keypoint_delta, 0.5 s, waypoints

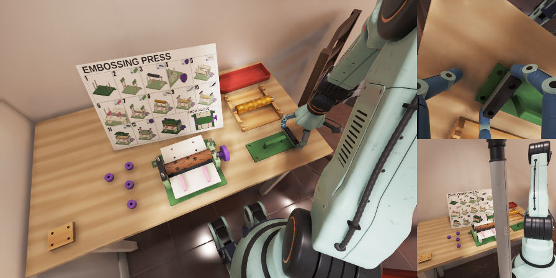R 329 619 378, -3 100 -2, -93 -4 -36, 79, tips 0 -46 146, 44 20 147, -43 21 147. Base. Head -22 60. Camera 642, 0 87 50, 100 0 0

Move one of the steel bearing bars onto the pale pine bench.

R501506501506500502494500497t500494501i501505500m498505500 B500500500 E500499
